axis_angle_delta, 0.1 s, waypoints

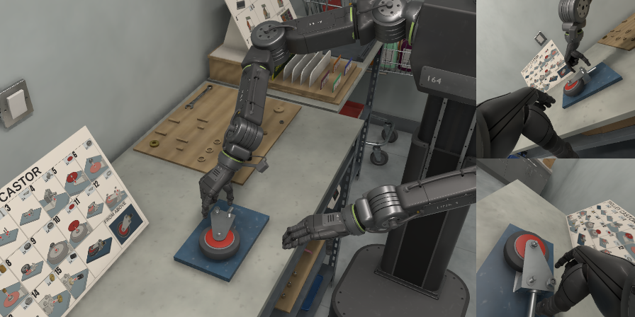R 556 -428 72, 0 0 -100, 93 -35 0, 44, tips 13 0 105, 13 76 106, 5 36 63, -8 34 55, -18 33 50. L 589 -168 116, 12 -27 -96, -41 87 -29, 81, tips 13 10 103, 18 -89 104, 3 -90 105, -11 -90 102, -24 -88 86. Base. Camera 1316 101 938, -68 -41 -61, -52 85 0

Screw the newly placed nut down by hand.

right position: 0.1 0.0 0.0; rotation: -0.23 -0.34 -0.91 0.7; gripper: 1.9; thumb: 0.0 1.8 0.0; index: 0.0 -1.5 0.0; middle: 0.0 0.0 0.0; ring: 0.0 0.0 0.0; little: 0.1 0.0 0.0
left position: 0.0 0.0 0.0
base: 0.0 0.0 0.0
